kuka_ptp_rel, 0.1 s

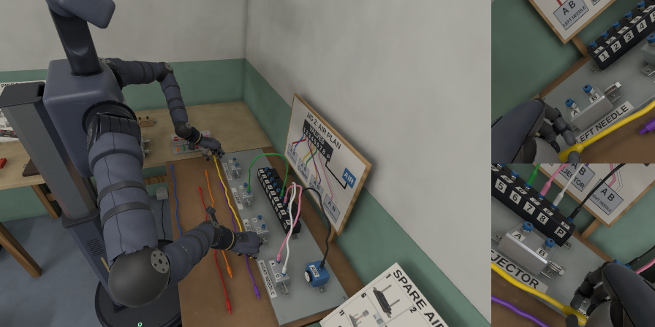R joints -25 80 -29 121 -17 -44 103, 367 -394 47, 17 -3 -99, 97 -20 17, 1, tips 17 34 106, 19 56 108, 6 45 63, -10 42 56, -22 41 51. L joints 73 38 -122 119 3 -66 106, 446 105 65, 14 -3 -99, -97 20 -15, 2, tips 17 -34 106, 18 -56 108, 7 -45 63, -10 -43 56, -22 -42 51. Torso joints 787. Base. Camera 97 -815 843, 38 68 -63, 89 -46 4

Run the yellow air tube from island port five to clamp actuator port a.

R: PTP_REL {A1 1.03, A2 -2.68, A3 -0.29, A4 -2.67, A5 -1.65, A6 1.81, A7 -1.01}
R: GRIP(0.0)
L: PTP_REL {A1 -1.65, A2 -0.92, A3 0.33, A4 -2.08, A5 -1.87, A6 0.22, A7 1.01}
L: GRIP(0.5)
